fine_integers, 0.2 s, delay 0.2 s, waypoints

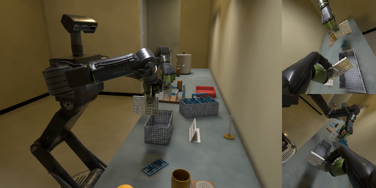R 491 -192 266, 0 6 -100, 1 100 6, 0, tips 14 39 124, 24 53 125, 6 54 125, -10 43 56, -22 42 51. L 521 63 259, 2 -6 -100, -44 90 -6, 0, tips 15 -37 124, 23 -51 126, 5 -51 125, -10 -43 56, -22 -42 51. Base. Camera 673 -959 530, -27 92 -29, 96 27 -3
49133,-19231,26575,214,31391,902,0,1449,3904,12419,2390,5253,12516,560,5362,12518,-985,4302,5592,-2195,4223,5070,52124,6296,25928,-7055,30529,-1002,0,1461,-3743,12360,2315,-5133,12554,538,-5147,12504,-991,-4326,5572,-2179,-4162,5050,0,0,0

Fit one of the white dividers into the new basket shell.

49125,-19240,26588,214,31392,895,0,1689,5227,11868,2171,4409,12156,530,4675,12193,-1001,4285,5583,-2162,4224,5060,52051,5880,23601,-4727,30803,-1169,0,1632,-5197,11884,2108,-4225,12148,511,-4496,12197,-1003,-4350,5559,-2069,-3985,5195,2,-86,-3
